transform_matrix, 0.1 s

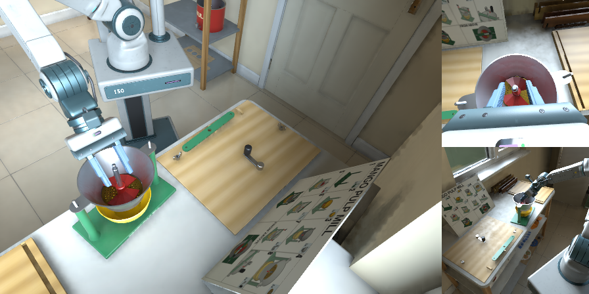R 621 -129 169, 56 21 -80, 36 -93 0, 44. Base. Camera 1032 -101 724, -57 32 -76, 39 92 9
matrix: 0.745 0.358 0.562 0.621 0.287 -0.934 0.214 -0.129 0.602 0.001 -0.799 0.169; gripper: 0.044
base: 0.000 0.000 0.000

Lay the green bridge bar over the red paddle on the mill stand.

matrix: 0.746 0.358 0.562 0.616 0.287 -0.934 0.214 -0.130 0.602 0.001 -0.799 0.174
